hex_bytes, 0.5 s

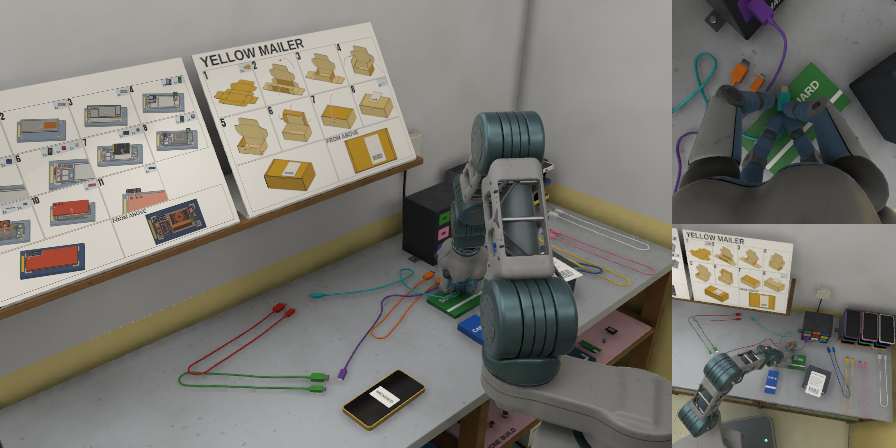R 267 823 1252, 6 88 47, 63 33 -70, 23, tips 0 -31 157, 12 0 158, 0 11 157, -12 0 157. Base. Camera 854, -1 47 88, 100 1 0

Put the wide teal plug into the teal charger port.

800800800800800800F6A80080080080C80080C8007CE7F1834800800800800800
